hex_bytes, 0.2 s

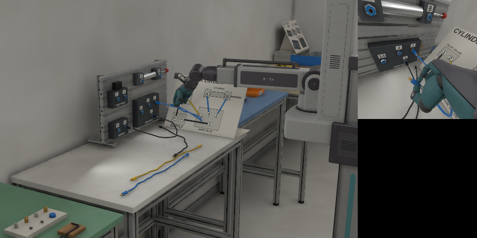R -21 650 2547, -39 91 -17, -17 11 98, 0, tips 18 38 104, 20 57 103, 7 32 69, -8 28 63, -17 31 56. Base. Camera 809, 0 27 96, 100 0 0

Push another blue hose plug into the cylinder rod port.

8309796427AA76B986FE5800800800800800800800800800800800800800800800800800800
